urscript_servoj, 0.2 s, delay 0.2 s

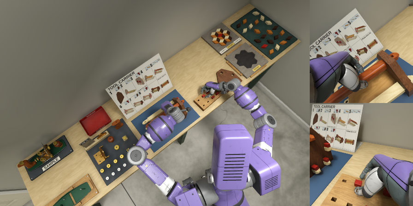R joints 80 48 -41 77 90 -62 3, 608 -225 54, -15 48 -86, 95 30 0, 15, tips 15 26 124, 15 68 125, 6 43 74, -10 40 66. L joints 125 32 -88 105 61 -89 82, 563 66 156, -4 -1 -100, -99 -16 4, 18, tips 17 -34 125, 22 -67 125, 3 -66 124, -10 -40 66. Torso joints 387. Base. Camera 185 222 1349, 36 -7 -93, -38 -92 -8
servoj([1.3959, 0.8463, -0.7198, 1.3497, 1.5717, -1.0858, 0.0571]) # right
rq_move(216) # right
set_thumb([0.015, 0.026, 0.124]) # right
set_index([0.015, 0.068, 0.125]) # right
set_middle([0.006, 0.043, 0.074]) # right
set_ring([-0.010, 0.040, 0.066]) # right
servoj([2.1830, 0.5554, -1.5318, 1.8273, 1.0699, -1.5480, 1.4270]) # left
rq_move(207) # left
set_thumb([0.017, -0.034, 0.125]) # left
set_index([0.022, -0.067, 0.125]) # left
set_middle([0.003, -0.066, 0.124]) # left
set_ring([-0.010, -0.040, 0.066]) # left
set_torso([0.387])
set_base([0.000, 0.000, 0.0000])

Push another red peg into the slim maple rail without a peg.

servoj([1.3866, 0.8426, -0.7192, 1.3439, 1.5704, -1.0776, 0.0480]) # right
rq_move(228) # right
set_thumb([0.015, 0.030, 0.124]) # right
set_index([0.015, 0.065, 0.125]) # right
set_middle([0.006, 0.044, 0.074]) # right
servoj([2.1852, 0.5551, -1.5308, 1.8279, 1.0707, -1.5503, 1.4266]) # left
rq_move(247) # left
set_thumb([0.018, -0.062, 0.113]) # left
set_index([0.021, -0.054, 0.120]) # left
set_middle([0.005, -0.053, 0.118]) # left
set_base([0.000, 0.000, 0.0001])
